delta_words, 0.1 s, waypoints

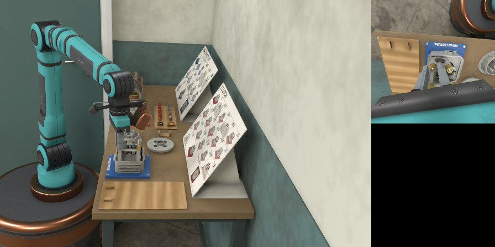R -187 659 1164, 0 100 0, -38 0 92, 22. Camera 776, 3 44 90, 100 -7 0

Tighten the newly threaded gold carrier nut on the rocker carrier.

R left 1 cw 1
